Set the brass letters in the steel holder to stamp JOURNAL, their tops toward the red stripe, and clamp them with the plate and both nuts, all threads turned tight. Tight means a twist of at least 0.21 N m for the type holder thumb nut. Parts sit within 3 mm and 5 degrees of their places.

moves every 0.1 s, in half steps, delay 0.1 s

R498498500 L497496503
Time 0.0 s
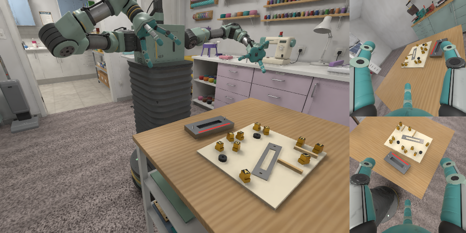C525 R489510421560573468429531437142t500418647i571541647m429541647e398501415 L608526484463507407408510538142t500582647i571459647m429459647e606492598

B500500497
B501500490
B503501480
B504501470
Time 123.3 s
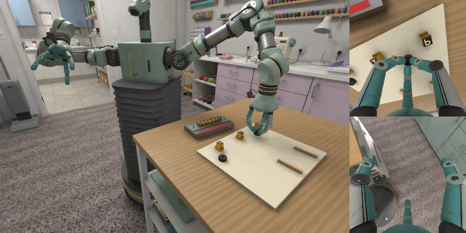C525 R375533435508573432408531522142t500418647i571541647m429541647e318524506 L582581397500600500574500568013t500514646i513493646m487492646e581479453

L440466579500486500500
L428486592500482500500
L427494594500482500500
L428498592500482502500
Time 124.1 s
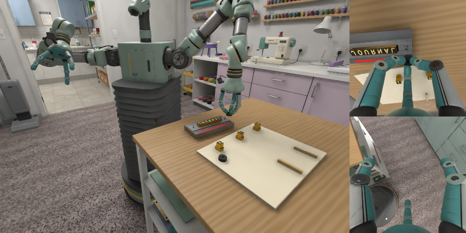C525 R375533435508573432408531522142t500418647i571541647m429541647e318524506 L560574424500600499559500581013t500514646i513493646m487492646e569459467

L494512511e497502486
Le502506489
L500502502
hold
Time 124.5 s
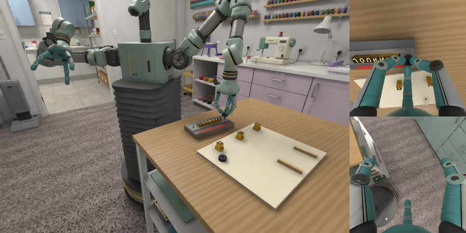C525 R375533435508573432408531522142t500418647i571541647m429541647e318524506 L558577427500600500557500582013t500514646i513493646m487492646e568459465

hold
hold
hold
hold
L502498502
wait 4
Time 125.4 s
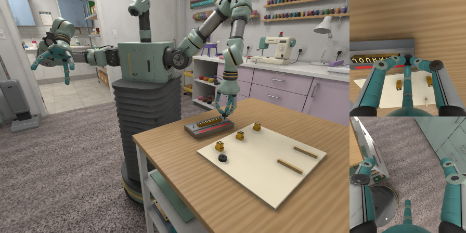C525 R375533435508573432408531522142t500418647i571541647m429541647e318524506 L558577427500600500558500582013t500514646i513493646m487492646e568459465

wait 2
L500500500
L500500500500500498500
L500502500
hold
L500502502
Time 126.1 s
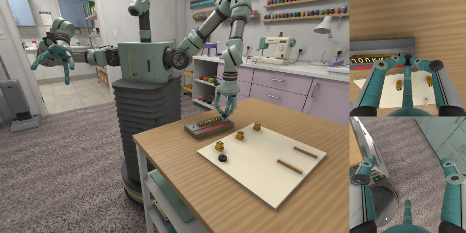C525 R375533435508573432408531522142t500418647i571541647m429541647e318524506 L558577427501600500558499582013t500514646i513493646m487492646e567459463

L500502502
L500504502
L500504502
L500506502
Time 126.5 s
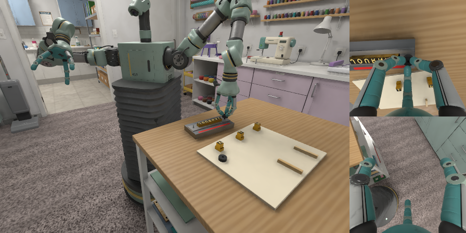C525 R375533435508573432408531522142t500418647i571541647m429541647e318524506 L558578427501600500558499582013t500514646i513493646m488492646e567459463

L500510502
L500510502
L500506502
L500502502498500500500
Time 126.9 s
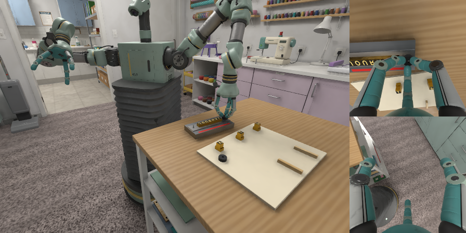C525 R375533435508573432408531522142t500418647i571541647m429541647e318524506 L558580427501600501558499582013t500514646i513494646m488492646e567460461

hold
hold
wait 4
L502502502500528500500
L502502502500562500500
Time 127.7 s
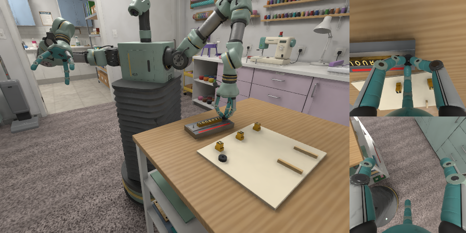C525 R375533435508573432408531522142t500418647i571541647m429541647e318524506 L558580427501600500558500582013t500514646i513494646m488492646e567460461

L503502503500596500500
L502502502500618500500
L502502502500630500500
L502502502502634500500
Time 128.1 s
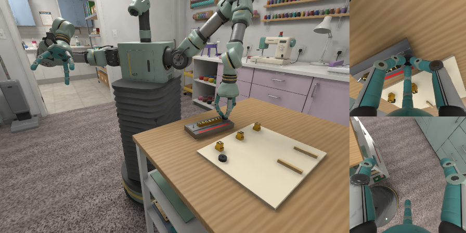C525 R375533435508573432408531522142t500418647i571541647m429541647e318524506 L558580427500600500591500542013t500514646i513493646m487492646e571462463

L502502502500634500500
L502502500500634500500
L502502500500636500500
L502502500500636498500
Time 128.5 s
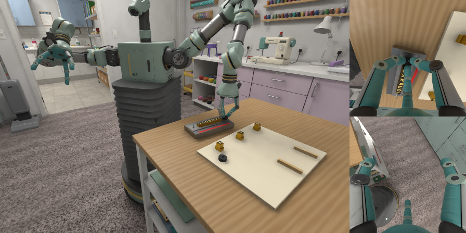C525 R375533435508573432408531522142t500418647i571541647m429541647e318524506 L558580428500600500591500459013t500514646i513493646m488492646e575465466

L502502500500636500500
L502502498500634500500
L502502498500634500500
L500502498500634500500
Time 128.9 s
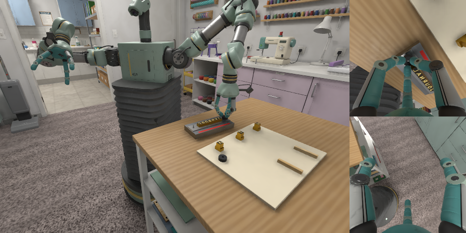C525 R375533435508573432408531522142t500418647i571541647m429541647e318524506 L558580428500600500528500404013t500514646i513493646m488492646e577467468

L500502498500636500500
L500502498500636500500
L500502500500636500500
L500502500500634502500
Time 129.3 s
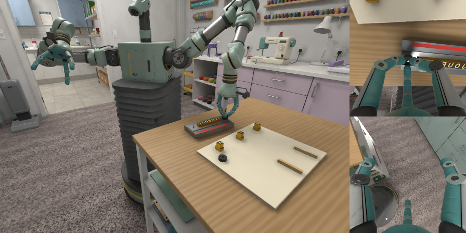C525 R375533435508573432408531522142t500418647i571541647m429541647e318524506 L558580428501600501446501416013t500513645i513493646m488492646e578468468

L500502500500634502500
L498502500500634502500e502504498
L498502500500636500500
L498502500500636500500
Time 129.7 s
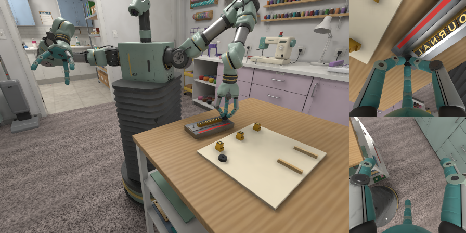C525 R375533435508573432408531522142t500418647i571541647m429541647e318524506 L559580427501600500401501486013t500513645i513493646m487492646e579469469

L498502500500634502500
L498502502500634502500
L498502502500634502500
L498502502500632500500
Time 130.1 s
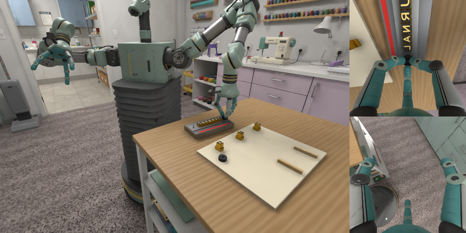C525 R375533435508573432408531522142t500418647i571541647m429541647e318524506 L558580427501600500425501566013t500513646i513493646m487492646e579469470

L500502502502616500500
L500502502502596500500i488507493
L500502502502558500500t500495497i491505495m508506495
L500502502500526500500t500500499i498501499m502502499
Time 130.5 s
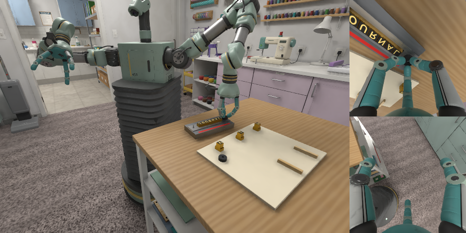C525 R375533435508573432408531522142t500418647i571541647m429541647e318524506 L558580427501600500491500600013t500514646i513493646m487492646e580470470

Lt500504501i503498501m498499501
L501500504500498500500t500504501m497498501
L501500504500472500500t500505502i504497501m496498501e496496493
L500498502500440500500m496498501
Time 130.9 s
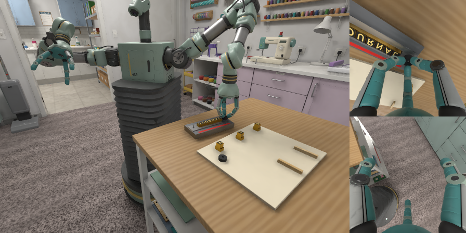C525 R375533435508573432408531522142t500418647i571541647m429541647e318524506 L558580427501600500501500600015t500515646i513492646m487492646e580470470

L500498502500406502500t500503501m496499501
L500498502498384500500i500501500
L500498502498372500500t500500499i499501500m500501500
L500496502498370500500t500498500m501500500e495496495
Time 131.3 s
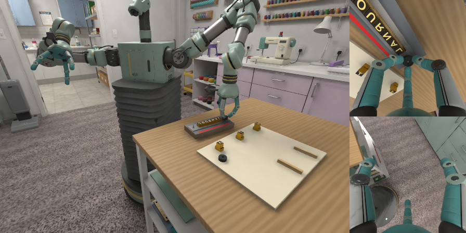C525 R375533435508573432408531522142t500418647i571541647m429541647e318524506 L558581427500600500451500587023t500520647i516490647m483490647e580469470

L500496502500368500500t500498500
L500498502500368500500m501500500
L500498502498368500500
L500498502498368500500
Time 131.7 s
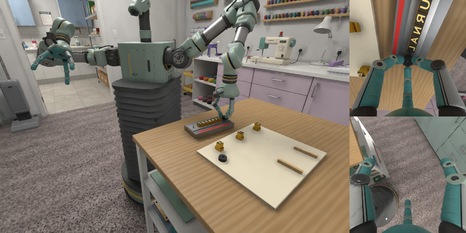C525 R375533435508573432408531522142t500418647i571541647m429541647e318524506 L558580427501600500402501521020t500518647i516491647m484490647e579469469

L500498502498368500500e492494493
L500498502500368500500
L500498502500368500500
L500498502498368500500
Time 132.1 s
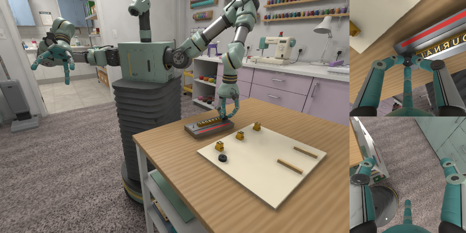C525 R375533435508573432408531522142t500418647i571541647m429541647e318524506 L558580427501600500420500440020t500518647i516491647m484490647e578468468

L500498502498368500500
L500498502498368500500
L500498502500368500500m500501500e487490487
L500498502500368500500i500499500
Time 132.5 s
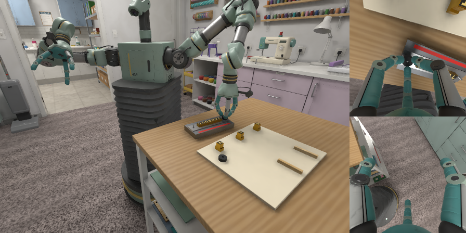C525 R375533435508573432408531522142t500418647i571541647m429541647e318524506 L558580427500600500492500400020t500518647i516492647m484490647e577467468

L500498500500370500500
L498498502498370500500
L500498502498368500500
L500498502498368500500
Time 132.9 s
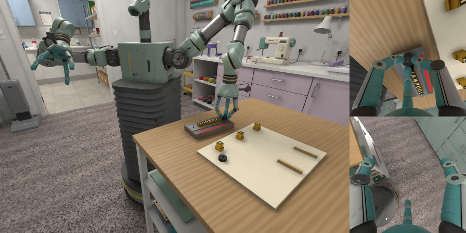C525 R375533435508573432408531522142t500418647i571541647m429541647e318524506 L558580427500600500569500428021t500518647i516491647m484491647e574465466

L500498502500368500500e499500494
L500498502500368500500
L500498502498368500500
L500498502498370500500
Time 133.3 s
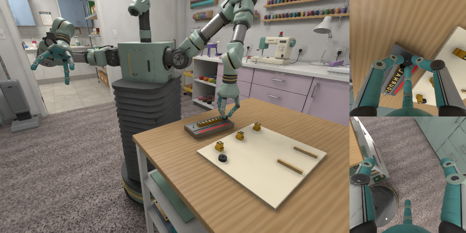C525 R375533435508573432408531522142t500418647i571541647m429541647e318524506 L558580427501600500600499505020t500518647i516491647m484491647e573464465

L498498502498386500500
L500498502500408500500
L500498502500444500500
hold
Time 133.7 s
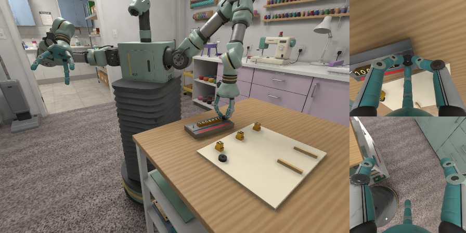C525 R375533435508573432408531522142t500418647i571541647m429541647e318524506 L558580427501600500570499571021t500518647i516491647m484491647e570462463

hold
hold
hold
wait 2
L500500500500500502500t500496498i496503498m504502498
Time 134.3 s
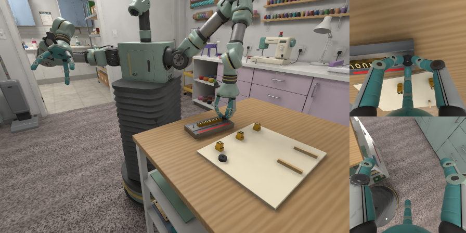C525 R375533435508573432408531522142t500418647i571541647m429541647e318524506 L558580427501600500562499578021t500518647i516490647m484491647e570461462

L500502500500504502500t500493497i493505496m508504496
L500502500500528502500i493504497
L500500502500560502500
L500500502500594500500t500496498i493504497m507503497
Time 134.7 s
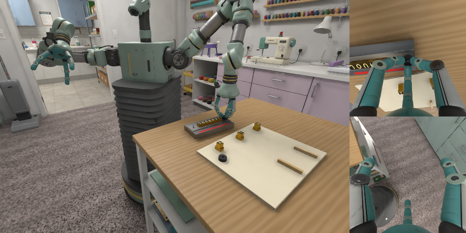C525 R375533435508573432408531522142t500418647i571541647m429541647e318524506 L558581427500600500566500575014t500514645i514492645m487493645e571462463

L500502502498618500500t500495498i492504496m508504496
L500502502498630500500t500494498i491505496m509505496
L502502502500634500500t500493497i490506495m510505495
L502502502500634500500t500492496i489506494m511506494
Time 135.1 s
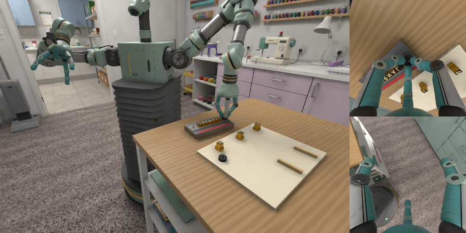C525 R375533435508573432408531522142t500418647i571541647m429541647e318524506 L558581427499600500599501517014t500514645i513492645m487493645e574465465

L502502502500634500500t500492496i488507493m512506493
L502502500498634500500t500491496i487508493m513507493
L502502500498636500500t500490495i486508492m514508492
L502502500498636500500t500489495i485509491m515509491
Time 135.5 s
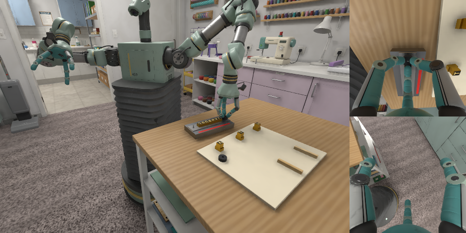C525 R375533435508573432408531522142t500418647i571541647m429541647e318524506 L558581427499600500577501437014t500514645i513492646m487493645e577467467

L502502500500634500500t500489494i484510490m516509490
L500502500500634500500t500488493i483510489m517510489
L500502500498634500500t500487493i482511489m518510489
L500502500498636500500i481511488m519511488
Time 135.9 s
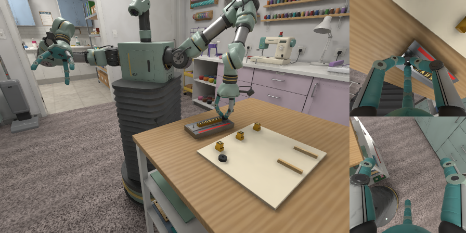C525 R375533435508573432408531522142t500418647i571541647m429541647e318524506 L558581428500600501503501400014t500514645i513492646m487492645e578468468

L500502500498636500500
L500502498498634500500
L500502498498634502500
L500502498498634502500
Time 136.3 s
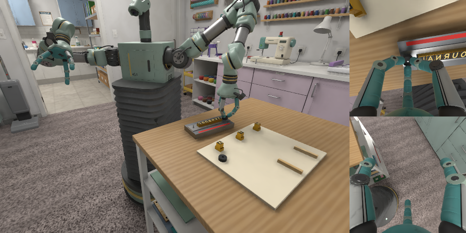C525 R375533435508573432408531522142t500418647i571541647m429541647e318524506 L558581428500600500426501433014t500514645i513492646m487492646e579469469

L500502500498634502500
L498502500498634500500
L498502500498636500500
L498502500500636500500
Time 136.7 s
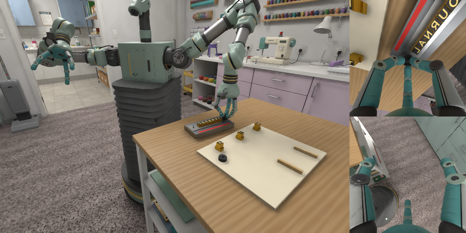C525 R375533435508573432408531522142t500418647i571541647m429541647e318524506 L559581427500600500401500511014t500514645i513492646m487493646e580470470

L498502500500634502500
L498502500500634502500
L498502500500632502500e499502494
L498502502500616500500
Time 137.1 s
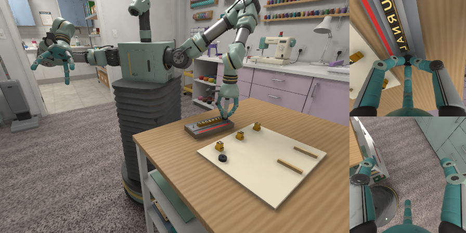C525 R375533435508573432408531522142t500418647i571541647m429541647e318524506 L559581427500600500444500583014t500514645i513492646m487493646e581471470

L498502502500594500500i482511489m518510489
L498502502500558500500t500491495i487508492m514507492
L498500502500522502500t500498499i495503498m505502498
L498498502500478502500t500503501i502499501m498498501
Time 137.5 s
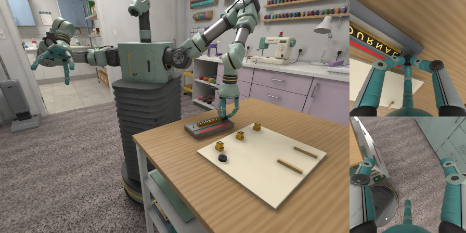C525 R375533435508573432408531522142t500418647i571541647m429541647e318524506 L558581427500600500502500600014t500514645i513492646m487493645e580470470

L498498502500442502500t500504501i503499501
L498498502500408500500t500505501i503498501m497498501
L501498504500384500500t500504501m497498501
L501498504500372500500t500503501
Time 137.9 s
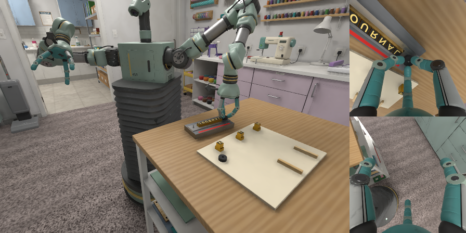C525 R375533435508573432408531522142t500418647i571541647m429541647e318524506 L558581427499600500473500596018t500517646i515492646m486491646e580470470

L500498502500370500500t500500501m498499501
L500498502500368500500t500499500m499500500
L500498502500368500500m500501500
L500498502500368500500m501501500e492492492
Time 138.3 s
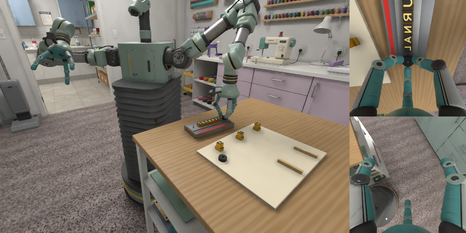C525 R375533435508573432408531522142t500418647i571541647m429541647e318524506 L558581427499600500411499545022t500519647i516491647m483490647e580470470

L500498502500368500500
L500498502500368500500
L500498502500368500500
L500498502500368500500
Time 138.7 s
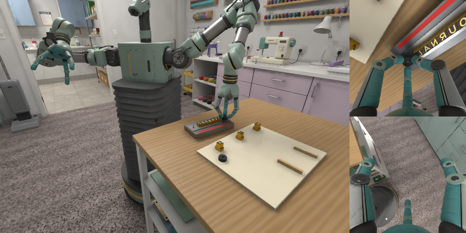C525 R375533435508573432408531522142t500418647i571541647m429541647e318524506 L558581427499600500408499462021t500518647i516491647m484490647e579469469

L500498502500368500500
L498498502500370500500
L498498502500370500500m500501499
L500498500500368500500e487490487
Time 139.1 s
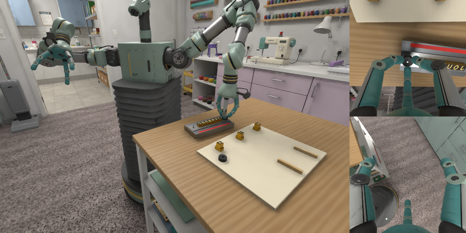C525 R375533435508573432408531522142t500418647i571541647m429541647e318524506 L558581427500600500468500405021t500518647i516491647m484490647e578468469

L500498502502368500500i499500500m500501500
L500498502502368500500
L500498502500368500500
L500498502500368500500
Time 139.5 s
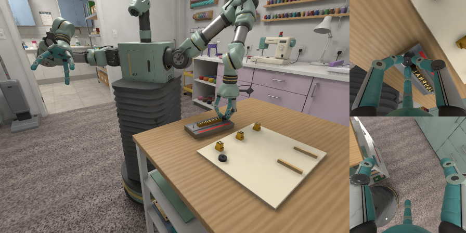C525 R375533435508573432408531522142t500418647i571541647m429541647e318524506 L558581427500600501550501413021t500518647i516491647m484491647e576466467

L500498502500368500500
L500498502500368500500
L500498502500368500500
L500498502500368500500
